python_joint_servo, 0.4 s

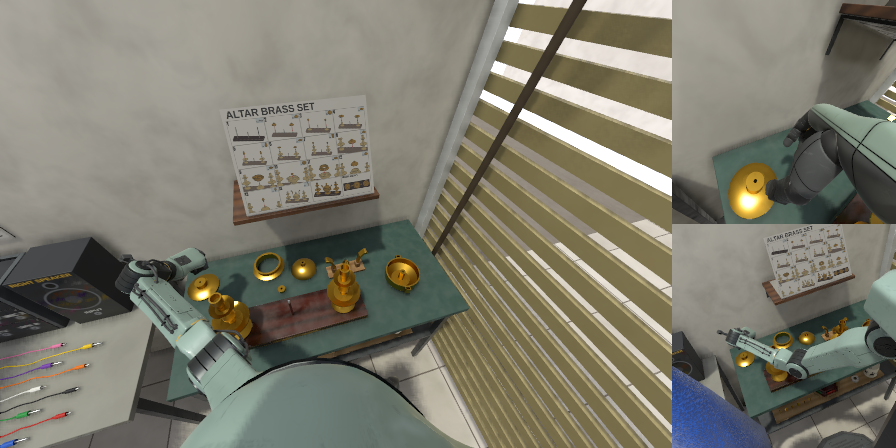R joints -42 38 61 -37 -79 97, 699 401 185, 27 25 -93, 68 -73 0, 42, tips 19 15 148, 19 98 150, 8 52 89, -13 49 80. Torso joints 756. Base. Head -12 46. Camera 109 -17 937, 67 -15 -72, -21 -98 0
arm.servo_j([-0.741, 0.664, 1.065, -0.654, -1.387, 1.699])
arm.gripper.move(0.042)
arm.move_thumb(0.019, 0.015, 0.148)
arm.move_index(0.019, 0.098, 0.150)
arm.move_middle(0.008, 0.052, 0.089)
arm.move_ring(-0.013, 0.049, 0.080)
torso.move(0.756)
base.move(0.000, 0.000, 0.000)
head.move(-0.215, 0.810)

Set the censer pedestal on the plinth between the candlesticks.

arm.servo_j([-0.742, 0.665, 1.072, -0.654, -1.395, 1.694])
arm.move_index(0.019, 0.099, 0.150)
arm.move_middle(0.008, 0.053, 0.089)
torso.move(0.731)
